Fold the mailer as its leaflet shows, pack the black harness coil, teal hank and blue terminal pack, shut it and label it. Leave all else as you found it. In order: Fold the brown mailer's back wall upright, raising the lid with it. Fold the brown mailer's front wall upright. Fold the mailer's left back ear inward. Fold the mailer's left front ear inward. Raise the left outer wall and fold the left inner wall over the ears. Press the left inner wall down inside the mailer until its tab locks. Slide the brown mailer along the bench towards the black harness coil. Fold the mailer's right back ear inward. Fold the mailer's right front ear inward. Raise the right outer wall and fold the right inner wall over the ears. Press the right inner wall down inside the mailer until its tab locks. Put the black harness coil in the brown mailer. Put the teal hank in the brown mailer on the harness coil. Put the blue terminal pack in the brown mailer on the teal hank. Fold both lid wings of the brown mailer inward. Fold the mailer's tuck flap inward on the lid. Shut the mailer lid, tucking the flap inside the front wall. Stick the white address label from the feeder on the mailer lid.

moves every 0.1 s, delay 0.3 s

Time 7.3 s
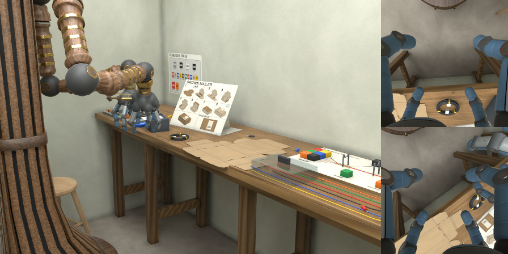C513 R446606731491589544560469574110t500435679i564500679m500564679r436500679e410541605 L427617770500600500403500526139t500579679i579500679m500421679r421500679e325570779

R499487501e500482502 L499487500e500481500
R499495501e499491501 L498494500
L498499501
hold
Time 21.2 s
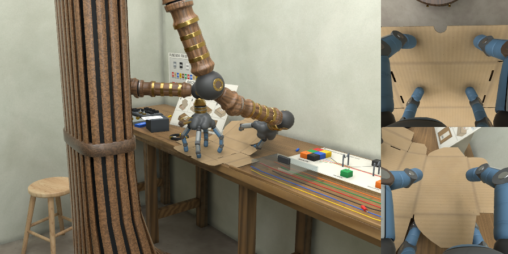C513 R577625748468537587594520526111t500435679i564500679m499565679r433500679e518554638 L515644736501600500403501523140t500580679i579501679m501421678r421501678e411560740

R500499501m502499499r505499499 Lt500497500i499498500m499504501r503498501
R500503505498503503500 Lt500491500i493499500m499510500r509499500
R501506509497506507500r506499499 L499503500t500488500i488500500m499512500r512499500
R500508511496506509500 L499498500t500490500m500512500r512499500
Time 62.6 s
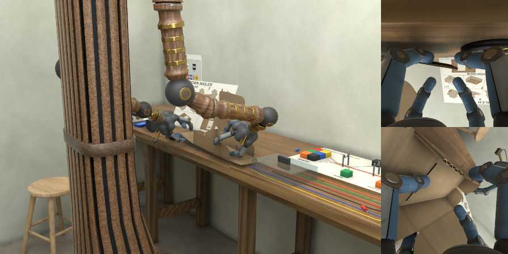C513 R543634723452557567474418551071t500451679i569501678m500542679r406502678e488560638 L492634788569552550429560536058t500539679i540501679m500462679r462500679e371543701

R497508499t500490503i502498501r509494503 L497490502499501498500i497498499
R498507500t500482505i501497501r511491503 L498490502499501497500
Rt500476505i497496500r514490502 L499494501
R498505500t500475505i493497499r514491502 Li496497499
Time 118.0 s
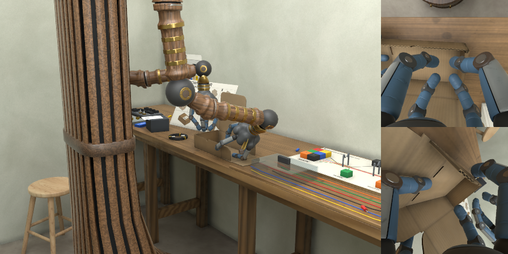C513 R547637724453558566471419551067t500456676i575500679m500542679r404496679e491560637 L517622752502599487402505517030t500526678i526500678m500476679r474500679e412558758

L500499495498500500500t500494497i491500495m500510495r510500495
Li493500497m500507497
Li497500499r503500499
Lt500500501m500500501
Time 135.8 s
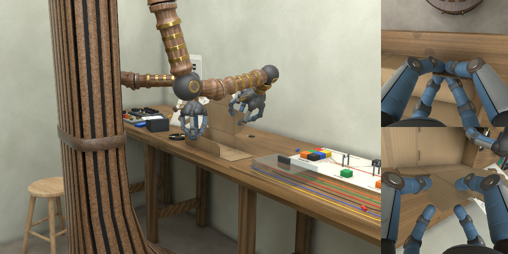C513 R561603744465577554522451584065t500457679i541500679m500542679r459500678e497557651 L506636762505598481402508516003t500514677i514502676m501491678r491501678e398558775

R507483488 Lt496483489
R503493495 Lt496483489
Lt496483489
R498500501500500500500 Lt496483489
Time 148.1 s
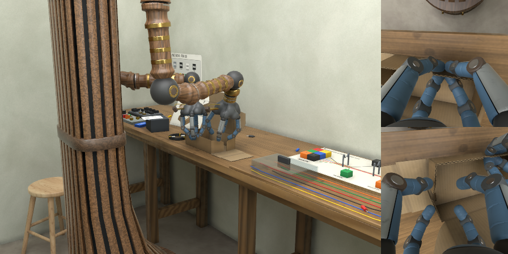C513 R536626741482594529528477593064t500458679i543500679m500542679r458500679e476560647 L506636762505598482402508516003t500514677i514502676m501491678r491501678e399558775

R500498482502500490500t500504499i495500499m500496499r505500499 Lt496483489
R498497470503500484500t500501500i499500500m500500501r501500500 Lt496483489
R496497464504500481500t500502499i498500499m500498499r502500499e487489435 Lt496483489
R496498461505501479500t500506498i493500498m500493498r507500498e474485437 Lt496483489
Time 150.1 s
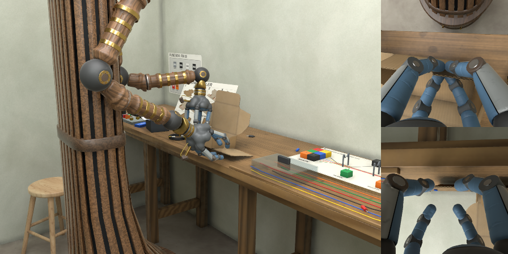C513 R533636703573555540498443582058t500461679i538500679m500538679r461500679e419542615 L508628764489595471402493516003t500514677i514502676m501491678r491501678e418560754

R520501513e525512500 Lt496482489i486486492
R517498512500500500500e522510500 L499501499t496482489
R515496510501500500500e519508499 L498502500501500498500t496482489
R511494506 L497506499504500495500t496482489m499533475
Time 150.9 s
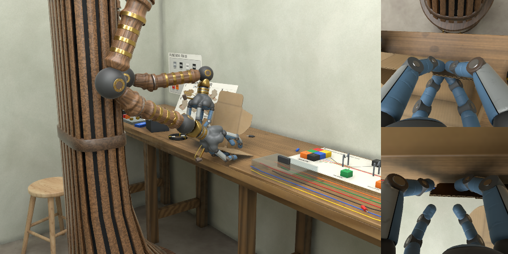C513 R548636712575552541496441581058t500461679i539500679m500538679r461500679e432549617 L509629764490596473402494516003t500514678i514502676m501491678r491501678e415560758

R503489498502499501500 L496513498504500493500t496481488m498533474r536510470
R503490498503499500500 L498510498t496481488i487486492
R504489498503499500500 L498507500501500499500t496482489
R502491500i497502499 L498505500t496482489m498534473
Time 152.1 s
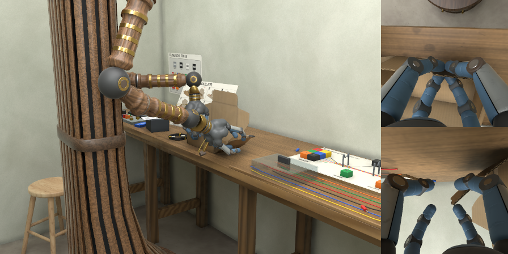C513 R551629711573550547495435576057t500461679i539499679m500538679r461500679e437547609 L508636763505598482402508516003t500514678i514502676m501491678r491501678e401558774

R497487511508495509500t500511496i484502493m500484494r515500494e532495476 Lt496482489
R497490510505494508500i492502497e537495477 Lt496482489i487487492m497535472
R497491511503493508500t500488507i518502510m500517509r483500509e540494479 Lt496482489
R497494510501494508500t500487506i524502511 Lt496482489
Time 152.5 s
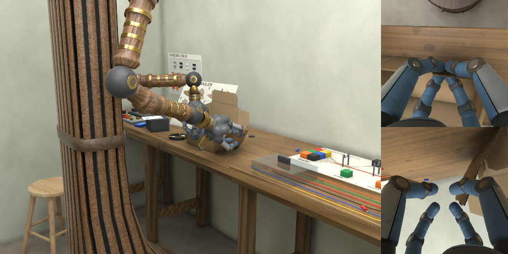C513 R550623715564549559499423564025t500475673i520498671m500520671r480500671e449545597 L508636763505598482402508516003t500514678i514502676m501491678r491501678e401558774

R497494510500493508500i525502510 Lt496482489m497535471
R497495510500493509500i516501505e548492486 Lt496482489
R498496511499493510500e547492491 Lt496482489
R498496512498492510500m500501500e550491495 Lt496482489
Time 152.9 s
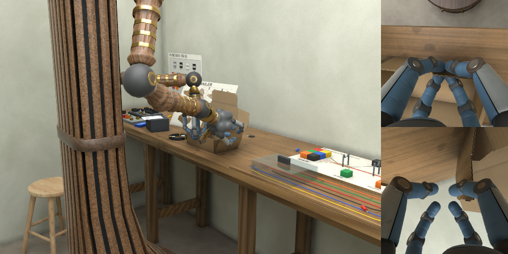C513 R548620720551554567503421562045t500467678i534500679m500531678r468500678e468542588 L508636763505598482402508516003t500514678i514502676m501492678r491501678e401558774

R498497512496491510500i500501500e551490498 Lt496482489
R498498512495491512500i497501499e552490503 Lt496482489
R498498514496490513500i495501498e552490508 Lt496482489
R498498511497492510500i495501498e539492508 Lt496482489
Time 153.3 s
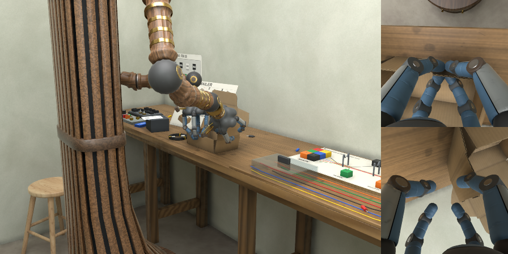C513 R547619726531564571508424565050t500465679i544500682m500535679r465500679e489538585 L508636763505598482402508516003t500514678i514502676m501492678r491501678e401558774

R498498506i495502498e518496505 Lt496482489
R498499501499499501500i496502498e504499501 Lt496482489i488487493m496535470
Ri496501499 Lt496482489
Lt496482489m496536470
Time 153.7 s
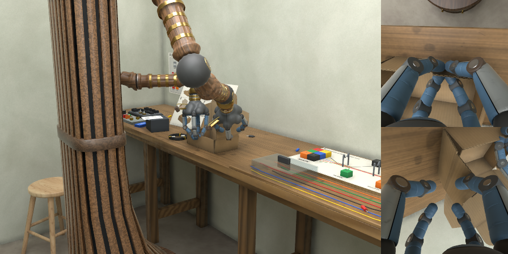C513 R546618730514570570511429569050t500465679i538500680m500535679r465500679e505535587 L508636763504598482402507516003t500515678i514502676m501492677r491501678e401558774

Ri498500500 Lt496483489
Rm500494501 Lt496482489
Rm500487495 Lt496482489
Rm500487495 Lt496482489
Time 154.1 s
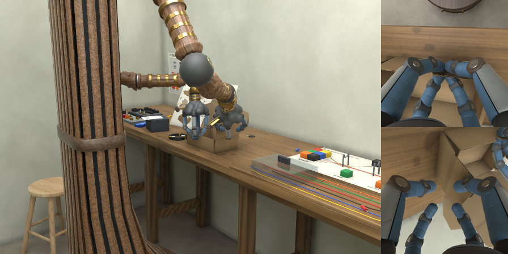C513 R546618730513570570511429569050t500465679i534501679m500535679r465500679e505535587 L508636763505598482402508516003t500515678i514502676m501492677r491501678e401558774

Rm500487494 Lt496483489
Rm500488493 Lt496483489m496536469
Rm500488493 Lt496483489
Rm500489493 Lt496482489
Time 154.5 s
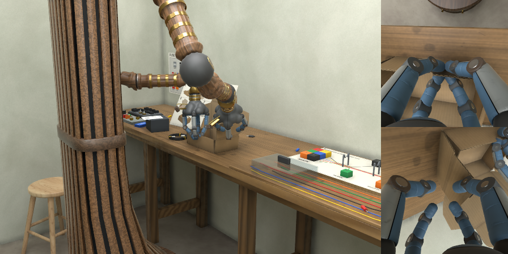C513 R546618730513570570511429569036t500465679i533501678m500521675r465500679e505535587 L508636763505598482402508516003t500515678i514502676m501492677r491501678e401558774

Rm500489492 Lt496482489
Rm500489492 Lt496482489
Rm500490491 Lt496483489
Rm500490491 Lt496483489
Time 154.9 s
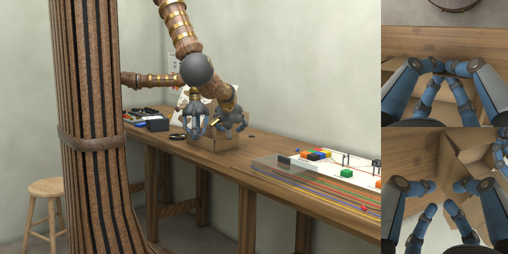C513 R546618730514570570511429569022t500465679i533501678m500507666r465500679e505535587 L508636763505598482402508516003t500515678i514502676m501492677r491501678e401558774

Rm500491491 Lt496483489
Rm500491490 Lt496483489
Rm500492490 Lt496483489
Rm500492490 Lt496482489
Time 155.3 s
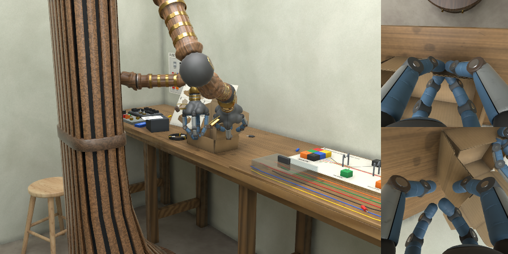C513 R546618730514570570511429569009t500465679i533501678m500494655r465500679e505535587 L508636763505598482402508516003t500515677i514502676m501492677r491501678e401558774

R498499502m500493490 Lt496482489i488488493
Rm500493490 Lt496483489
Rm500493489 Lt496483489
Rm500494489 Lt496482489
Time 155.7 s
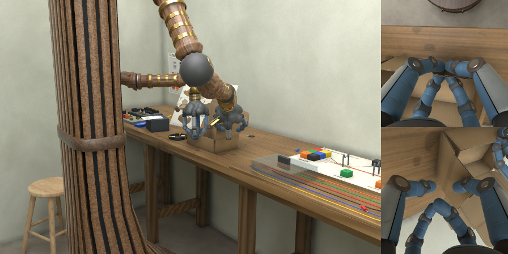C513 R546618730514570570511429569001t500465679i533501678m500485644r465500679e505535587 L508636763505598482402508516003t500515677i514502676m501492677r491501678e401558774

Rm500494489 Lt496482489
R498500502500499500500m500495489 Lt496482489
R498502510499494503500m500497491e523497509 Lt496482489
R498504518497489507500m500498493e540495520 Lt496483489
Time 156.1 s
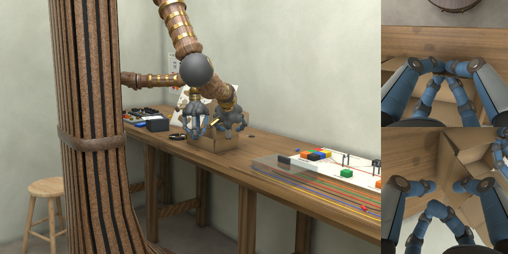C513 R546618730514570570511429569000t500465679i533500678m500477630r465500679e505535588 L508636763505598482402508516003t500515677i514502676m501492677r491501678e401558774

R498505523496489510500m500500494e538498528 Lt496483489
R496505523495492512500m500500495e524506532 Lt496482489
R493508519491496513500m500501495e504517535 Lt496482489
R491511516487499513500e490526540 Lt496482489m495536469
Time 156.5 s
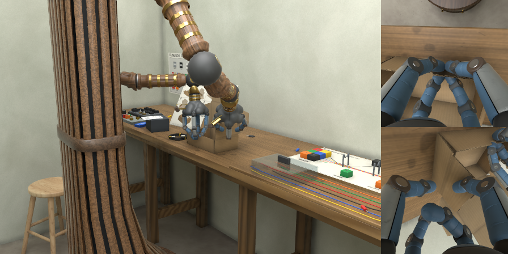C513 R545620735501573569508431572000t500465679i533501678m500473620r465500679e518534595 L508636763505598482402508516003t500515677i514502676m501492677r491502678e401558774

R491515512483501511500e483528546 Lt496482489
R493517508481503509500m500500499e483526547 Lt496482489
R496512504487502505500e489516531 Lt496482489
R498506500 Lt496482489
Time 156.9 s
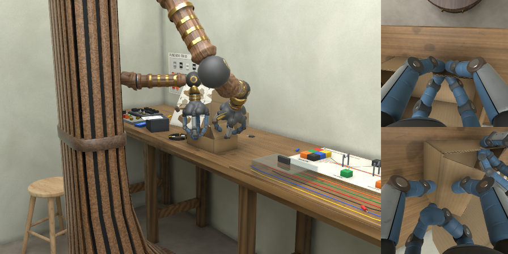C513 R542624743481580557516445582000t500465679i531501677m500474614r465500679e517543612 L508636763505598482402508517003t500515677i514502676m500492677r491502678e401558774

R499502499498501499500 Lt496482489
Lt496482489
Lt496482489
Lt496482489
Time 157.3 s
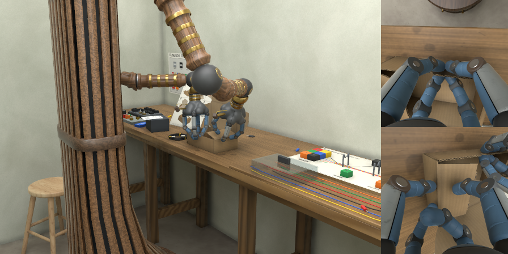C513 R541628744475586545522459589000t500465679i531503677m500474613r465500679e515547620 L508636763505598482402508517003t500515677i514502676m500492677r491502678e401558774

Re488506504 Lt496482489
R499501499e477511508 Lt496482489
Re474513510 Lt496482489
Re474512512 Lt496482489
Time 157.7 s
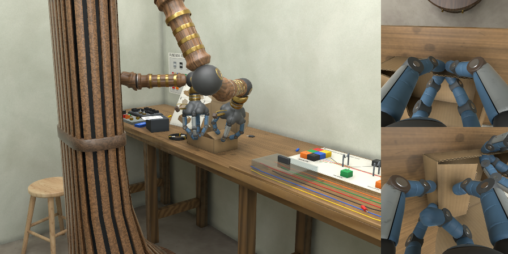C513 R541628744476586545522460589000t500465679i531503677m500474613r465500679e513548621 L508636763505598482402508517003t500515677i514502676m500492677r491502678e401558774

Re474511514 Lt496482489
Re475510515 Lt496482489
Re476510515 Lt496482489
Re477509515 Lt496482489
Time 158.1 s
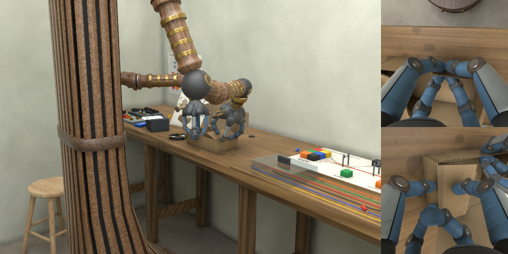C513 R540628744476586545522459589000t500465679i531503677m500474613r465500679e502553626 L508636763505598482402508517003t500515677i514502676m500492677r491502678e401558774

Re478508516 Lt496482489
R500501499e480506516 Lt496482489r536510470
Re481505515 Lt496482489
Re484504514 Lt496482489
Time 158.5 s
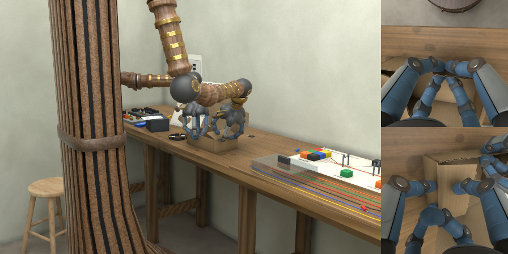C513 R540628744476586545522459589000t500465679i531503677m500474613r465500679e492557632 L508636763505598482402508517003t500515677i514502676m500492677r491502678e401558774

Lt496482489
Lt496482489
Lt496482489
Lt496482489
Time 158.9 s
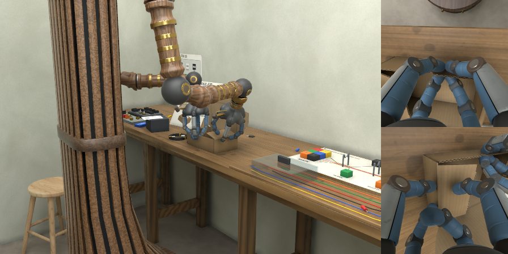C513 R540628744476586545522459589000t500465679i531503677m500474613r465500679e486559637 L508636763505598482402508517003t500515677i514502676m500492677r491502678e401558774

Lt496482489
Lt496482489
R499503500496500496500 Lt496482489
R498506503489501491500 Lt496482489
R497508505485501488500 Lt496482489
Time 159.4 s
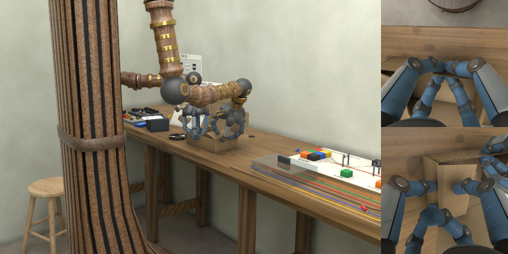C513 R540628744476586545522460589000t500465679i531503677m500474613r465500679e486559637 L508636763505598482402508517003t500515677i514502676m500492677r491502678e401558774

R497508505483501487500 Lt496482489
R498510504482502488500 Lt496482489
R499512503482502489500 Lt496482489
R500513502484501490500 Lt496482489
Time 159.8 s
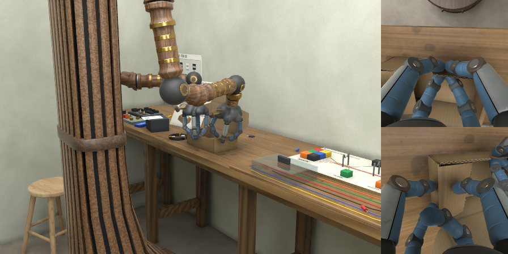C513 R540631745488595527517475595000t500465679i532502678m500474613r465500679e484559644 L508636763505598482402508517003t500515677i514502676m500492677r491502678e401558774

R501512500487501492500 Lt496482489
R503509498491501495500 Lt496482489
R504506497495501498500 Lt496482489
R504504497 Lt496482489
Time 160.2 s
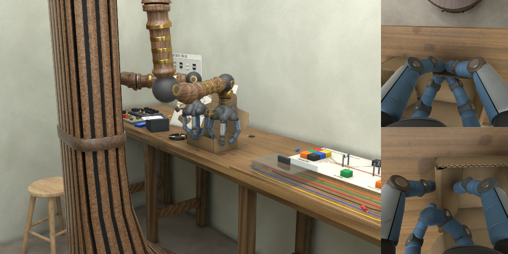C513 R540637746500600505517495598000t500465679i534503678m500474613r465500679e475560660 L508636763505598482402508517003t500515677i514502676m500492677r491502678e401558774

R503504497499500500500 Lt496482489
R503503497 Lt496482489
R502501498499500500500 Lt496482489
Lt496482489
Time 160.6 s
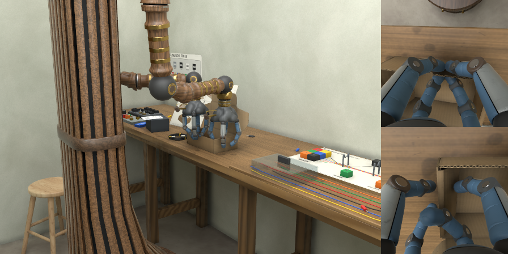C513 R541639745500600501517499598000t500465679i535502679m500474613r465500679e473559666 L508636763505598482402508517003t500515677i514502676m500492677r491502678e401558774

Lt496482489
Lt496482489
Rt500507503i496498500r506500501 Lt496482489
Ri494497501 Lt496482489
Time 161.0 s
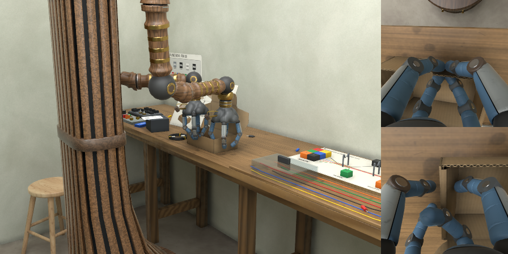C513 R541639745500600500518500598000t500465679i536502679m500474613r465500679e473559667 L508636763505598482402508517003t500515677i514502676m500492677r491502678e401558774

Rt500507502r506500501 Lt496482489
Rt500508501r506500500 Lt496482489
Rt500509500r506500500 Lt496482489
Rt500512498r506500500 Lt496482489
Rt500514495r506500500 Lt496482489
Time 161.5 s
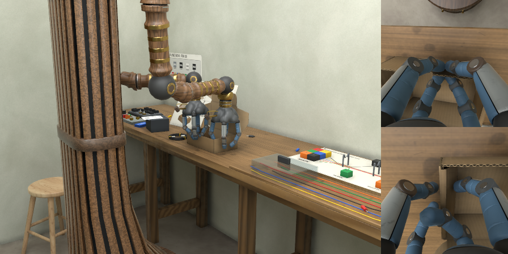C513 R541639745500600500518500598000t500473682i534501681m500474613r471500680e473559667 L508636763505598482402508517003t500515677i514502676m500492677r491502678e401558774

Rt500517494r506500500 Lt496482489
Rt500518492r506500500 Lt496482489
Rt500521489r506500500 Lt496482489
R499501501t500522486r507500498 Lt496482489
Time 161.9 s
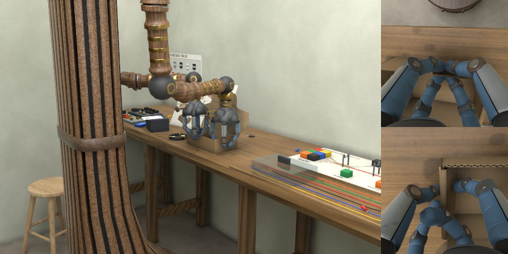C513 R541639744499600500518500598000t500481682i534503681m500474613r478500681e473559667 L508636763505598482402508517003t500515677i514502676m500492677r491502678e401558774

Rt500519487r506500498 Lt496482489
Lt496482489
R498500501 Lt496482489
R498502502499500498500 Lt496482489
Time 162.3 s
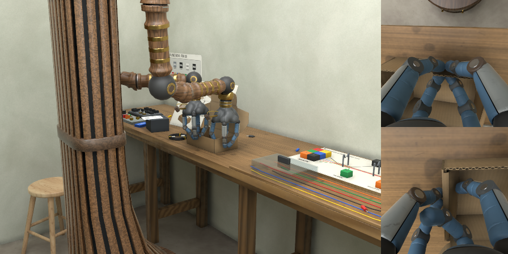C513 R542640744499600500518500598000t500489679i535508681m500474613r485500680e473559667 L508636763505598482402508516004t500515677i513502676m500492677r491502678e401558774

R498504502498500497500 Lt496482489
R497506502497499497500 Lt496482489r536509470
R497507502 Lt496482489
R498508503498500498500t500496502 Lt496482489
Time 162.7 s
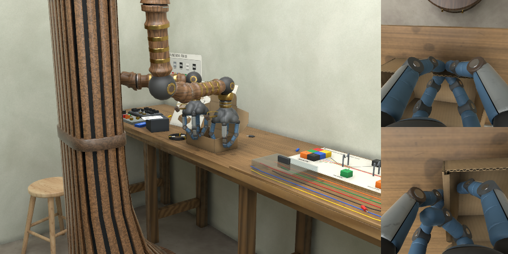C513 R542640744501600499518501598000t500490678i537509682m500474613r487501679e473559667 L508636763505598482402508516004t500515678i513502676m500492677r491502678e401558774

R498510503497500497500t500493504m500500501 Lt496482489
R497511502497499497500t500491505m500501503 Lt496482489m496536469
R497511500497499497500m501503510 Lt496482489
R498511499497500497500t500501500m503503511r503503498 Lt496482489
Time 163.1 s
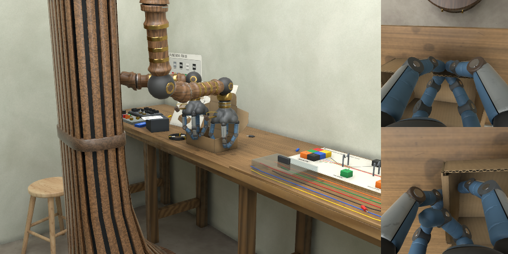C513 R542641745503600496518504598000t500486680i538508682m499472608r487500680e471558671 L508636763505598482402508516004t500515678i513502676m500492677r491502678e401558774

R498512498497500497500t500507496m504503511r506505497 Lt496482489
R498514498497500497500 Lt496482489
R498515498t500508496m500504511r503503499 Lt496482489
R498514498498499498500t500513494m500503512r504506499 Lt496482489
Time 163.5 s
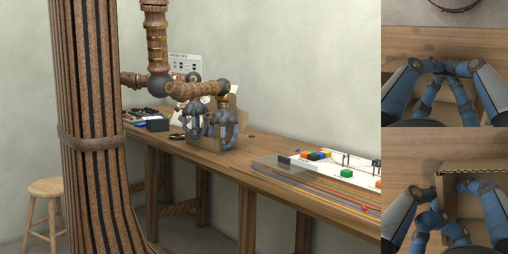C513 R541642746505600493518506598000t500482682i537506682m500471605r485498680e471558673 L508636763505598482402508516004t500515678i513502676m500492677r491502678e401558774

Rt500517491m500503512r506508498 Lt496482489i489488494
Rt500520488r508509496 Lt496482489
Rt500522487m501503512r510509495 Lt496482489
R499511498501500499500t500523486m502503512r511509494 Lt496482489m497536469
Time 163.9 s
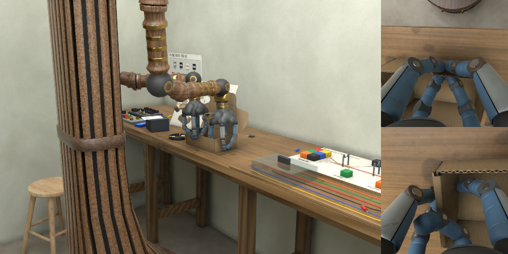C513 R541642745506599490518509598000t500484681i538507682m500471601r486498680e470557675 L508636763505598482402508516004t500515678i513502676m500492677r491502678e401558774

R500506498503500500500 Lt496482489
R500502499504500501500 Lt496482489
R499498499504499502500t500501500m499503512r501499499 Lt496482489
R499493499504499502500t500500499m497503511r501498498 Lt496482489
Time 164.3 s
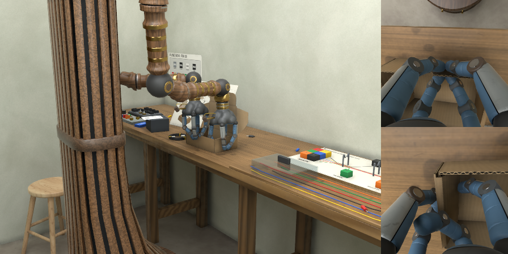C513 R541642745505599491519508598000t500487679i539509682m501471601r487501680e471558673 L508636763505598482402508516004t500515678i513502676m500492677r491502678e401558774

R499491499505499502500m496503511r501497498 Lt496482489
R499491498504499502500t500503497m496503511r503498498 Lt496482489
R500492498503500502500t500507496m499502507r504501498 Lt496482489
R500495499502500502500t500509496m502500501r505503498 Lt496482489
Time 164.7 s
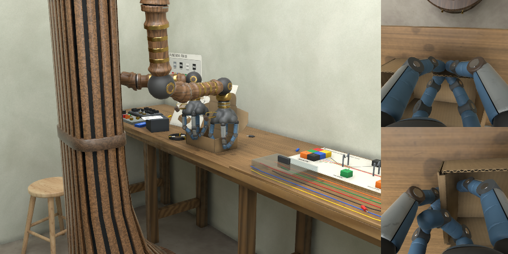C513 R541640745502600498518502598000t500485680i537504683m498474612r487498679e472559668 L508636763504598482402508516004t500515678i513502676m500492677r491502678e401558774

Lt496482489
Lt496482489
Lt496482489
R499498499 Lt496482489i489489494
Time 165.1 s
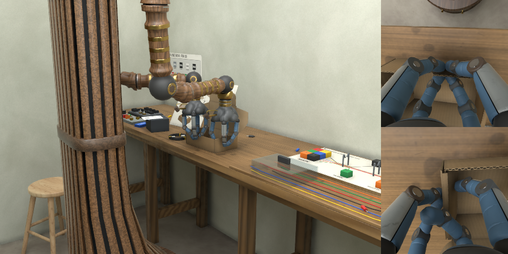C513 R542638745500600500518500598000t500487679i535503682m499475616r488500679e473559666 L508636763505598482402508516004t500515678i513502676m500492677r491502678e401558774

Rt500501500m500500498r500501501 Lt496482489
Rt500502499 Lt496481489
R499499499499500499500 Lt496482489
R500499498498500498500t500504497 Lt496481489
R501499497497500498500t500506496r502502498 Lt496481489
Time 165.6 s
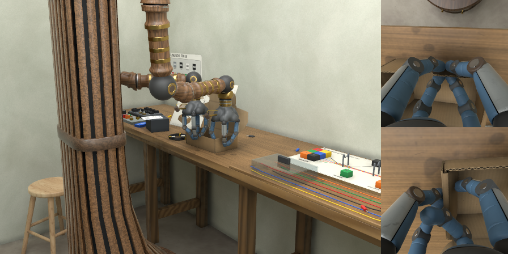C513 R542638744500600500518500598000t500486680i535503682m500475614r487500679e473559666 L508636763505598482402508516004t500515678i513502676m500492677r491502678e401558774

R501499496496500497500t500507496r503502497 Lt496481489
R502498496496500497500 Lt496482489
R502499496496500497500t500499501r500499500 Lt496482489
Rt500497503 Lt496481489
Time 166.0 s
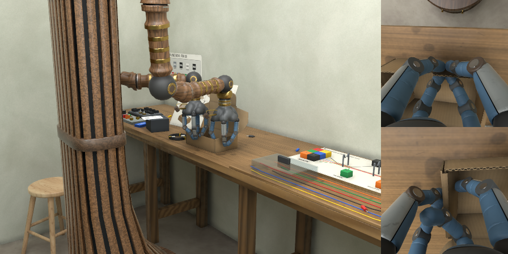C513 R542638744503600496518503598000t500489678i536505682m500475614r488501679e473559667 L508636763505598482402508516004t500515678i513502676m500492677r491502678e401558774

R502500496498499498500t500495504 Lt496481489
Rt500498501 Lt496482489
Rt500501499 Lt496482489
Rt500502498 Lt496482489
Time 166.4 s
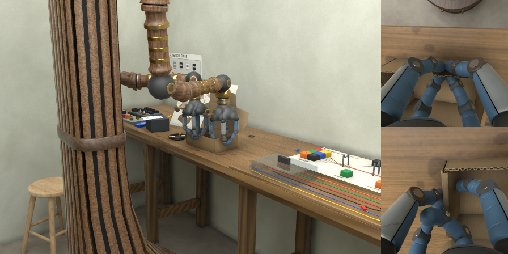C513 R542637744505600493519506598000t500487680i538505683m500475614r487501679e472559669 L508636763505598482402508516004t500515678i513502676m500492677r491502678e401558774

Lt496481489
Rt500501499 Lt496481489
R502501497501500497500 Lt496481489
R503501499504499494500 Lt496481489r536508470
R504501500506498491500 Lt496482489
R503502500507498490500t500502499 Lt496482488
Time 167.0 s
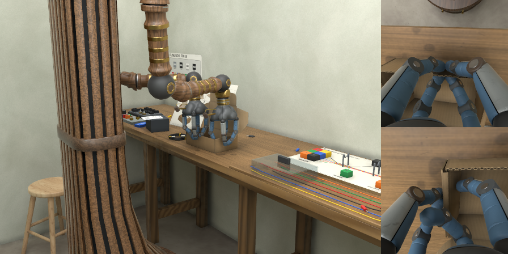C513 R542637744506600492518506598000t500487679i538505683m500475614r488501679e472559667 L508636763505598482402508516004t500515678i513502676m500492677r491502678e401558774

R503503501507498490500t500503499r501500500 Lt496482488
R504503502507499490500t500504498 Lt496482489
R503502503507499490500t500506497r502501500e511499475 Lt496482489
R502502503507498490500t500508496r503503500 Lt496482489
